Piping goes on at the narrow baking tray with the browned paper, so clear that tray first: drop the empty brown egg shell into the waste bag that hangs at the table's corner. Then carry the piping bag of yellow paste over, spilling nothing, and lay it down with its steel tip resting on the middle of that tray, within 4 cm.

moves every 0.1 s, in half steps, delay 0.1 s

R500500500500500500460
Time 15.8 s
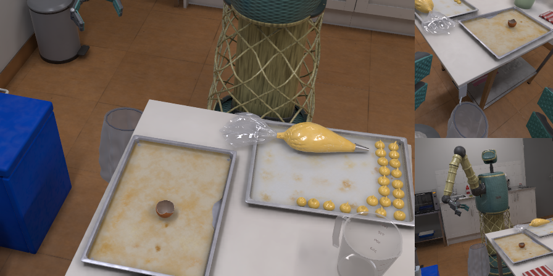C545 R426725594548552430415510449112e453588643

R506502492
R510506479500504500500
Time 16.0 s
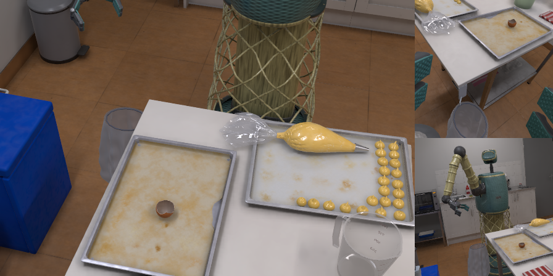C545 R426725594548552430415510449107e453588643

R520512458501506501500
R530518436501510504500e525506466
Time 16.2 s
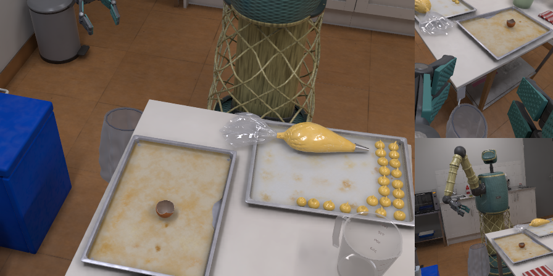C545 R427726591547552429414510450072e454588642

R537524421501512504500e533510456
R540526412501514504500e535512451
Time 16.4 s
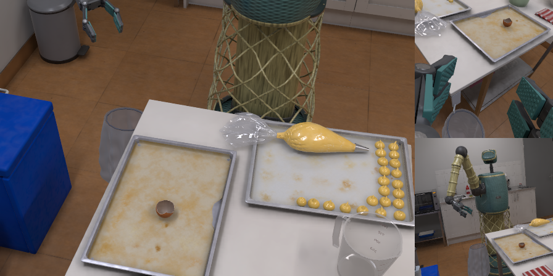C545 R430728583544553428412509454072e456589639

R540526409501514504500e537514449
R541528411501514504500e541516448
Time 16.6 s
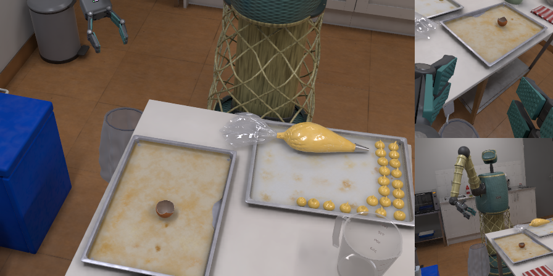C545 R435731573539554426410508458072e460590634

R542528409501514504500e545518446
R541528408501514504500e548520446
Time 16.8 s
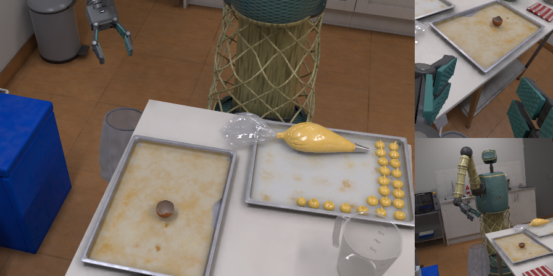C545 R439734563535555424408508463072e464592628

R540526407501514504500e551522446
R541528408503516503500e555524445
